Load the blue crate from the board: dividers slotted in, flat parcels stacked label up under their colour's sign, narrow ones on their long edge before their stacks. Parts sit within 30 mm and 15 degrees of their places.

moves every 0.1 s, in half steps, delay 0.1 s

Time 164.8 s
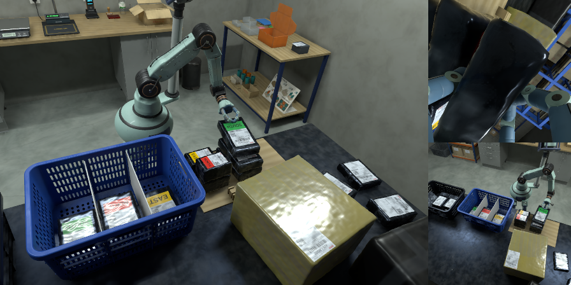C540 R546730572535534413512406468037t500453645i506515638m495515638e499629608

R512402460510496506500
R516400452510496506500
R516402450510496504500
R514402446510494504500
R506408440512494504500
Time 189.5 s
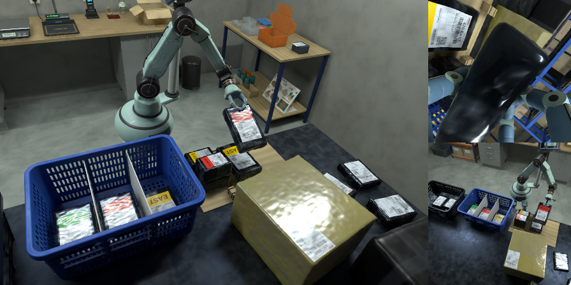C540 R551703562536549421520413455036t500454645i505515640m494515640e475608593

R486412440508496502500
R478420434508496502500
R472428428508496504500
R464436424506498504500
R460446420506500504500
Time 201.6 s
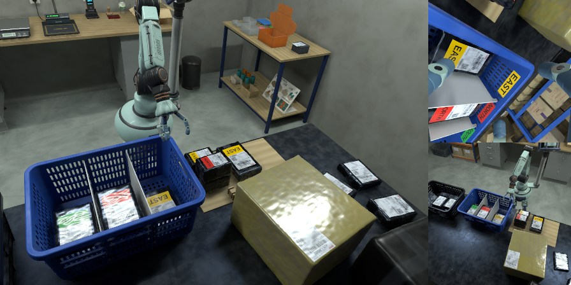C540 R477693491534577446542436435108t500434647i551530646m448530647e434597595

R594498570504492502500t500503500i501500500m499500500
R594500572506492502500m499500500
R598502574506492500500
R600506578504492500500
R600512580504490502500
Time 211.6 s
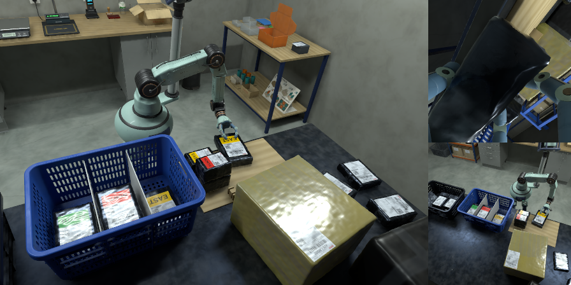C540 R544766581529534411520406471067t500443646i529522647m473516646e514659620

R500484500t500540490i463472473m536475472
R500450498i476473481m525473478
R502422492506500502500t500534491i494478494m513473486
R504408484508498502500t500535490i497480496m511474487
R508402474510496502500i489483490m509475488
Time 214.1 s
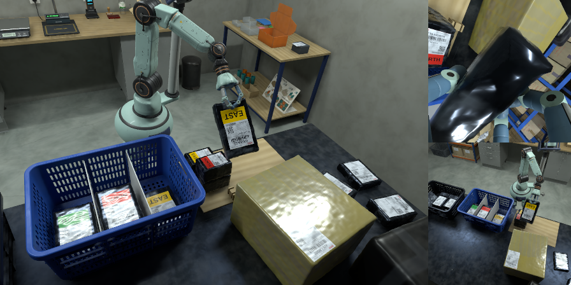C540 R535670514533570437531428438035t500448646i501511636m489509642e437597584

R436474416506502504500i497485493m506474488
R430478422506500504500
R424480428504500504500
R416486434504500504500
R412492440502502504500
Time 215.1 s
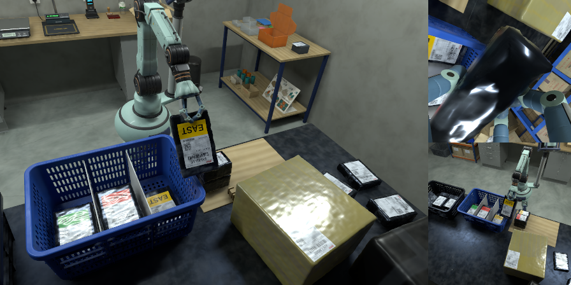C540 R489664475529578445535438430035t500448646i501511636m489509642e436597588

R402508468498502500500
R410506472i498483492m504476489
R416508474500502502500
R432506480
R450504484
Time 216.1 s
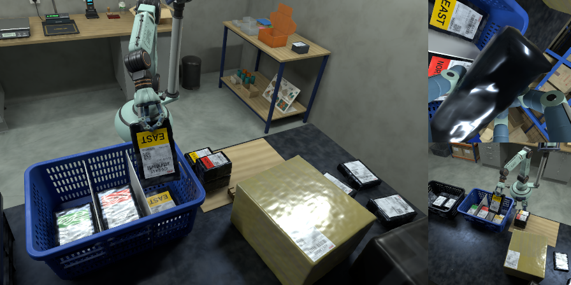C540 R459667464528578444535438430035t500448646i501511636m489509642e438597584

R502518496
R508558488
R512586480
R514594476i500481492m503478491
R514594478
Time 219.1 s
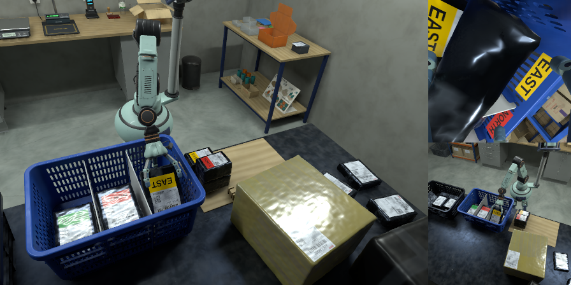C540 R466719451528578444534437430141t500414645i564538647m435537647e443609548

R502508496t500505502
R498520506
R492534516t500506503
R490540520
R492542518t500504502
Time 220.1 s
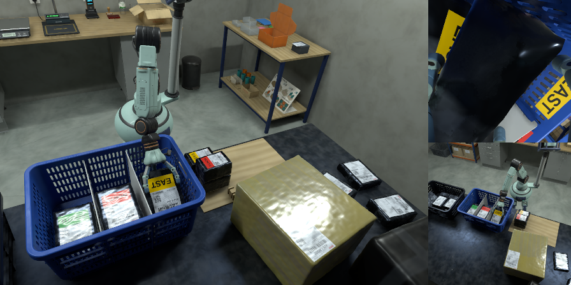C540 R463736457528577443534437430138t500421648i566538647m435538647e443613540

R498536508
R498532508
R498526504
R498516502
Rt500502500
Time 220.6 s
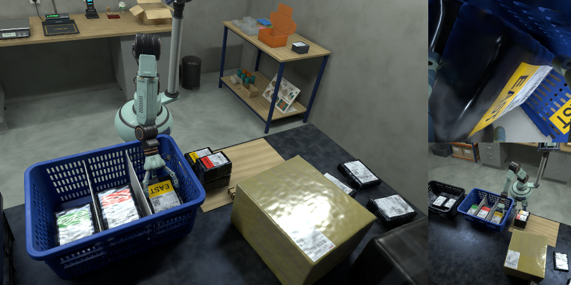C540 R462746460528578443534437430140t500417647i566538647m435538647e444619534

hold
hold
R500498506i502501500m498501500
R496498512
R494500514t500503501
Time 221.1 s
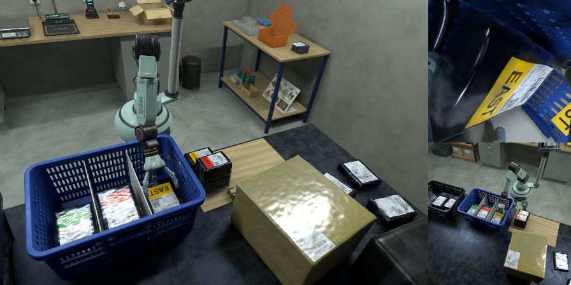C540 R462746460528577443534437431142t500417646i567539647m434538647e444618534

R492500514t500504501
R494492514
R494484516t500506501
R494462512t500502500
R496436506
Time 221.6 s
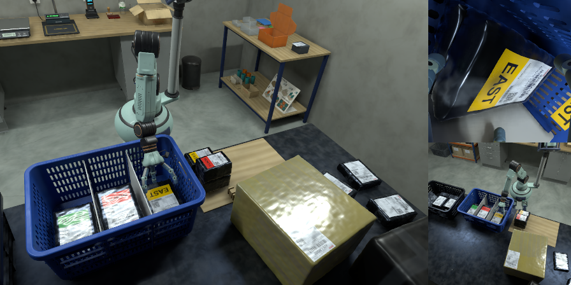C540 R460743464528578443534437430139t500423647i568539647m433539647e443616537

R498408504
R498392502
R498388498
R500388498
R504390502
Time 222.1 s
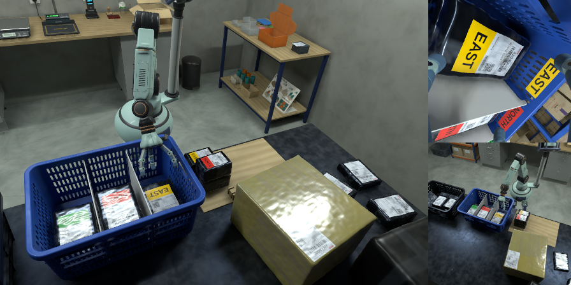C540 R459716465528577443534437431140t500422647i568539647m433539647e440604558

R510390508
R536412528
R560442548
R546470536
R518490514500500500500
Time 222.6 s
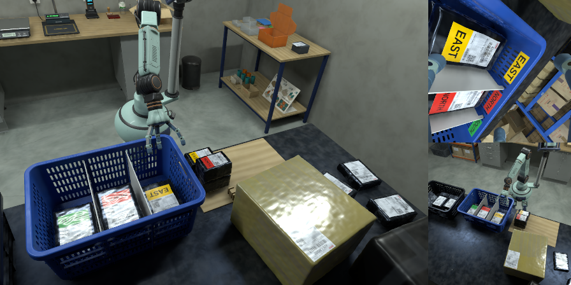C540 R468693472528578444534437430140t500422647i568539647m433539647e439598580

R502500500
hold
hold
Rt500495498i504502498m496503498
Rt500485493i513507494m487508494
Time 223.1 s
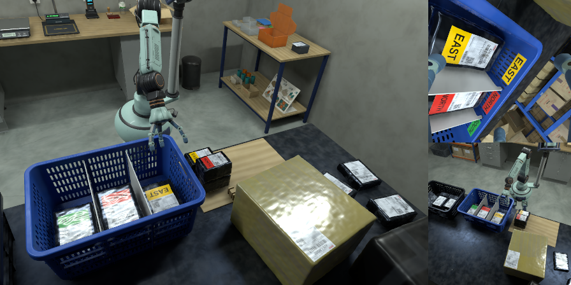C540 R469692473528578444534437430140t500422647i568539647m433539647e438598582

Rt500481490i519511489m482510491
Rt500476485i518511489m481511488
Ri515509489m486508490
Rt500489492i511507491m489506491
Rt500495495i507504493m492504493
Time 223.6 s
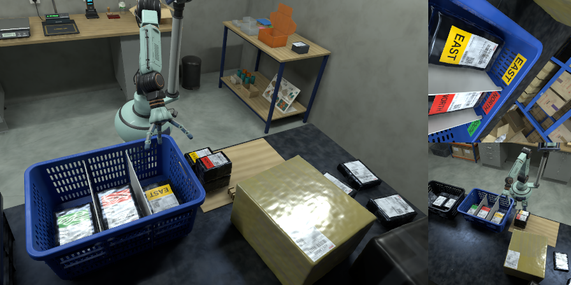C540 R469692473528578444534437430142t500395631i590552634m411552634e438598582

Rt500497496i504502496m495503495
Rt500499498
R518500508504500502500t500511509i491494507m510495506
R554502520512500506500t500512510i489493508m511494508
R582502530520500508500t500511509i489494508m511494508
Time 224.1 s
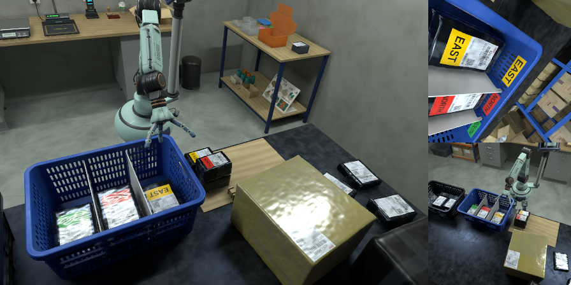C540 R472692474527579446535439429142t500396632i591552632m409552632e438598582

R596500534524500512500t500506504i491495506m509495506
R606502538526500514500t500505503i495497504m505497504
R612504542526500512500t500504503m504498503
R612508542528498512500t500505503i493496504m506496504
R608526540530498514500t500500501i499500501m501499501
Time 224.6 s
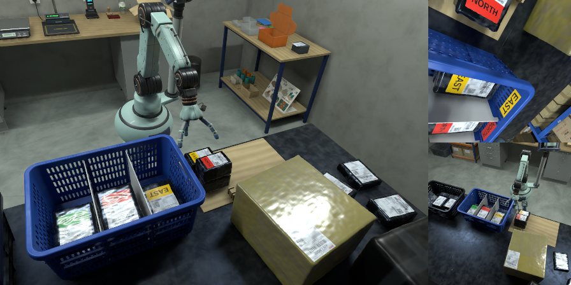C540 R500694486517592466542462417142t500407640i580546640m420547640e443599575

R600550536532498514500t500507503i489494505m511494505
R580578528530498512500t500499500i502501499m498501499
R554600518526496510500
R532616510524494510500
R518616506522496510500
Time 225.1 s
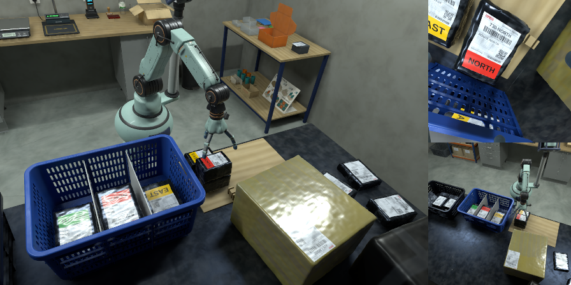C540 R521713495504600492547491412142t500408641i578545642m422545641e462609558

R508580504514498506500
R502530502
hold
hold
R506516502500502500500
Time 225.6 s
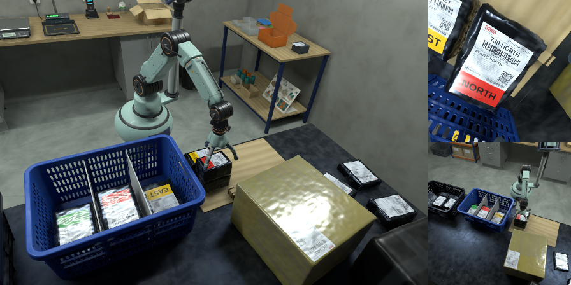C540 R522727496500600500549500413142t500408641i579545641m420546641e471618549

R512536504500504500500
R508542504
R502538502
R500536500
R500534500
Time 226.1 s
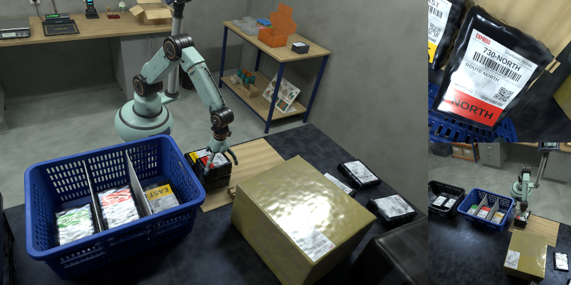C540 R524737497500600500547500412142t500408641i579545641m420546641e474621547

R500520500
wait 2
R500500500
Rt500508504i496498503m504498503
Rt500514506i491495506m510495506
Ri491495505m510494506
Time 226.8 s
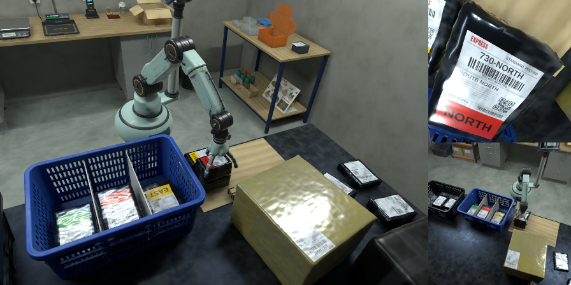C540 R524740497500600500547500412142t500411643i578545642m422545642e475623546

Ri490494504m509494504
Rt500503500i491495501m501499500
Rt500499499i489493500m496502498
Rt500499500i492495503m510494504
Rt500516504i474484505m532481506
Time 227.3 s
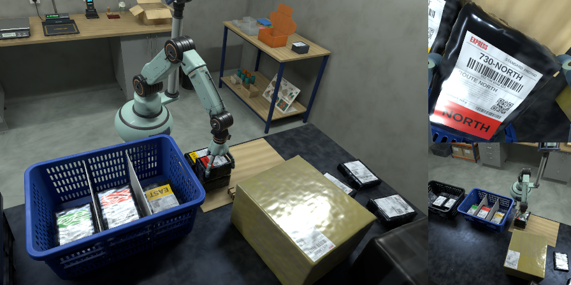C540 R524740497500600500547500412142t500420646i565538646m429541645e475623546

Rt500535506i458474502m553470502
Rt500540504i454470497m547471497
Rt500547504i458464492m531473494
Rt500550503i465458489m516473493
Rt500544504i469454489m513471493
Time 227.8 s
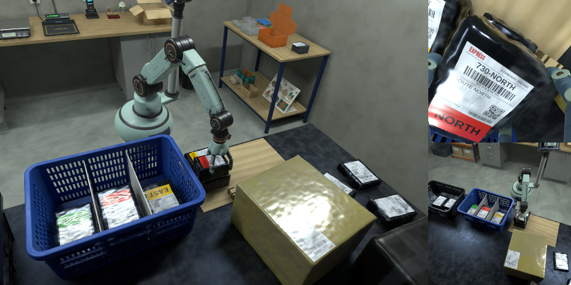C540 R524740497501600500547499412112t500421646i549540650m463532651e475623546

Rt500545504i472452490m513470494
Ri475451490m512470494
R500500500i478451490m511472495
R498490500t501549505i479449490m509472496
R500478502498500500500t501549505i481448490m507473496
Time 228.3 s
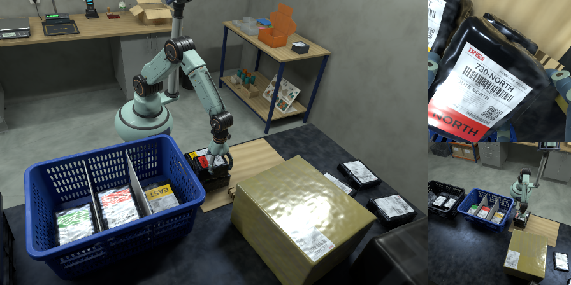C540 R524740497500600501547500412114t500417645i546540649m460531650e475623546

R512460508492502500500t501549505m507472496
R526452516484506500500t501549505i482449491m506471496
R540464526474510498500t501550505i482450491m507470496
R550482534468512496500t501550505i483450492m506469496
R554492538466512496500
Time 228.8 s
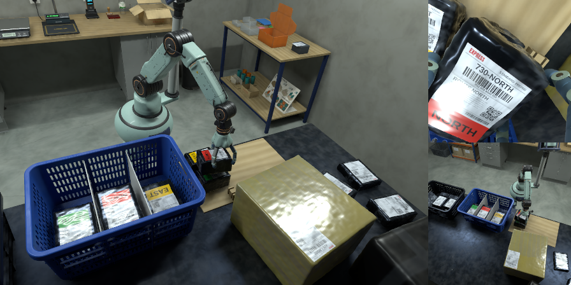C540 R529731500501599489543489410114t500417645i546540649m457530650e474618553

R556494538466512496500t501550505i483452492m507468495
R556496538466514496500
R554496538466514496500
R554496536466512496500t501551505
R556496536464512496500
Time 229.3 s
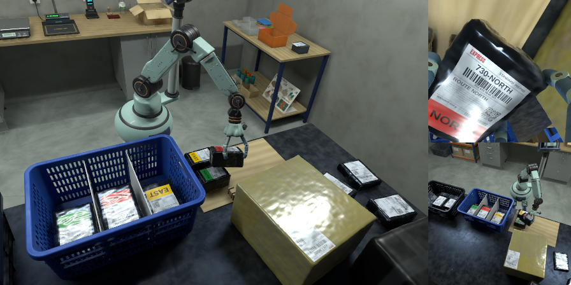C540 R545730511501589455530456415115t500417645i545539649m454528650e483618565

R556496536464514496500
R556496536466514496500t501551505m509470495
R558496536464514496500t501552505
R554500536464512496500
R550510534466512496500
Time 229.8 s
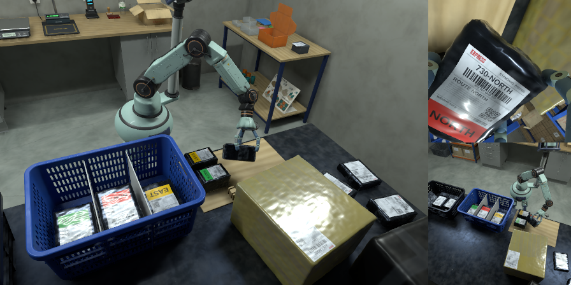C540 R559729519497571430519432429115t500417645i545539649m454528650e495626573

R544522528466512496500t501552504
R534550522466512496500
R522576514468512496500
R512584506474510498500
R504580504480506498500t501553504
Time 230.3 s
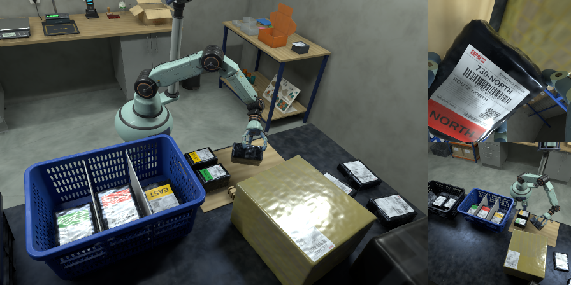C540 R569741526489544411508411455115t500417645i545539649m453528650e515654581

R500560502488502500500
R500538500
R500518500
hold
hold
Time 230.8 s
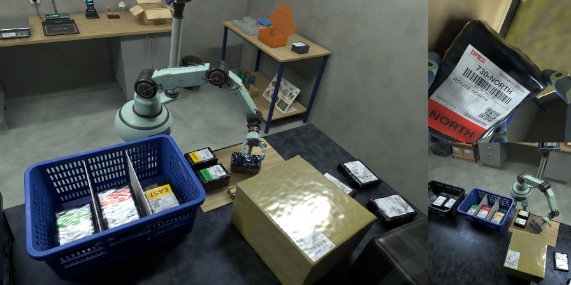C540 R569753526487537408507408462115t500417645i545539649m453528650e519664582

R498500500t501542506i480465495m510479497
Rt501513505i493491501m504494500
Rt500499500i501501500m499500500
Rt500497499i503501500m497501500
Rt500497500i505502501m495502501
Rt500494498i522508498m475512497
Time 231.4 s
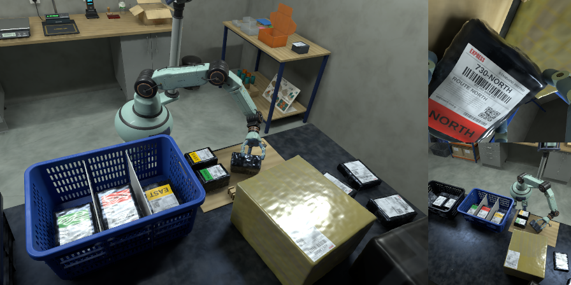C540 R569753526487538408507408461122t500413644i548541649m451530650e519663582

Rt500492495i528506494m471515493
Rt500494496i522502494m478511493
Rt500497498
Rt500500499i504499498
Rt500501499
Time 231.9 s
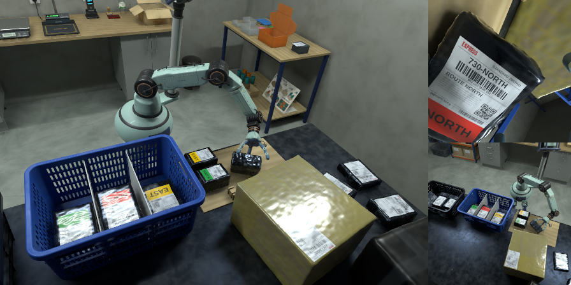C540 R569753526487538408507408461142t500407641i574545644m424544644e519663582

Ri502499500
hold
R502498508
R504498516
R504500520t500502501
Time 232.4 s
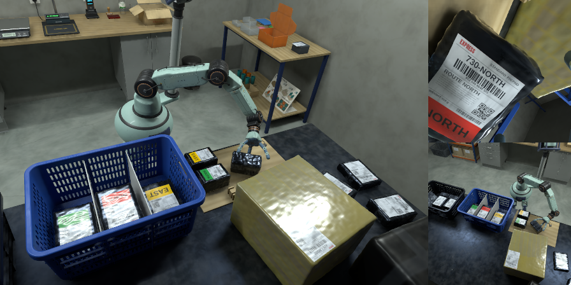C540 R569753527487538408507408461142t500408640i577544643m424544643e519663582

R502500520t500503502
R502500518t500504503
R502500518502500498500t500504503
R500496516506502496500t500502502
R494488512512502494500
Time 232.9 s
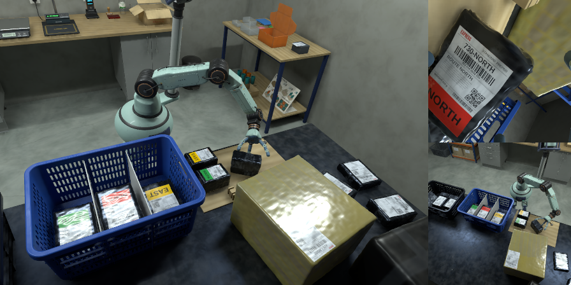C540 R570753532488539409506408460142t500412643i577544644m424544643e519663585

R486478500524504490500
R480470488532506486500
R478466484536508484500
R478468484536508484500
R486482490522506490500
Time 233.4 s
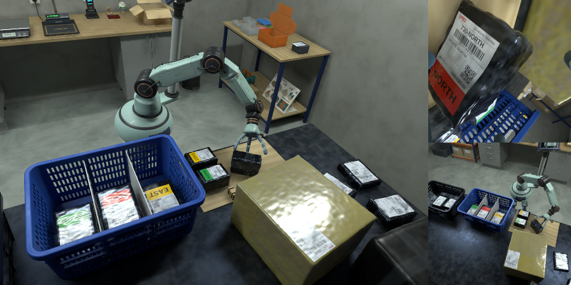C540 R566746531489562422494422438142t500412644i577544644m424544643e512647581

R496494498
hold
R502500500500500500500
hold
R500500498504500500500t500505502i494497503m505497503
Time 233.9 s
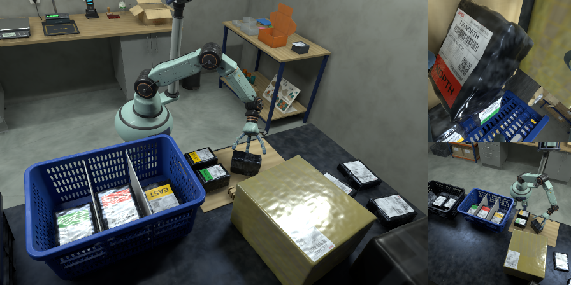C540 R565745531490567427490426434142t500412644i577544644m424544643e509641578

R498496492518500498500m509495503
R496492484534500496500i494497503m504498503
R494492480542500494500t500502501i496498501m503498501
R496492480542500492500t500501501i496498500m503499500
R496494482544500492500t500502501m503498500
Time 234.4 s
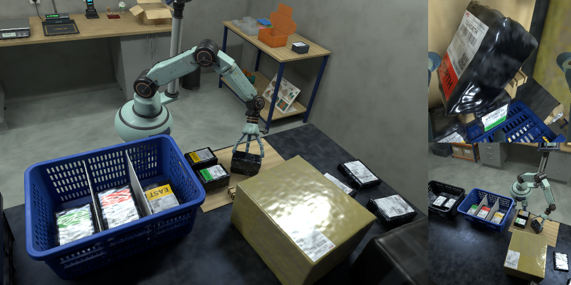C540 R564744528492584446488445417142t500417646i570540647m430540646e504636573

R496496482544500494500t500504501m502499500
R496502482544500494500t500503501i496498501m504498501
R498508482544500494500t500508502i490494503m510494503
R498522486542500494500t500501500i501500500m499500500
R498534490540500494500m497502499
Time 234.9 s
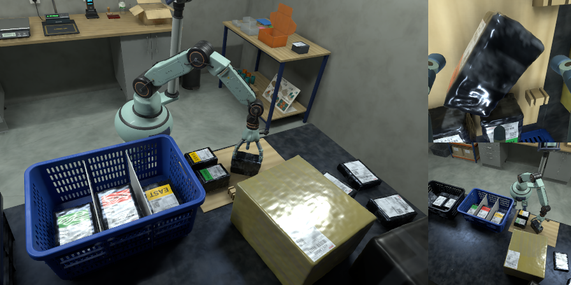C540 R564745524498599483486483402131t500424648i562536648m438536648e497633561

R498544494528500496500
R500546498514500498500
R500530502
R500510500
hold
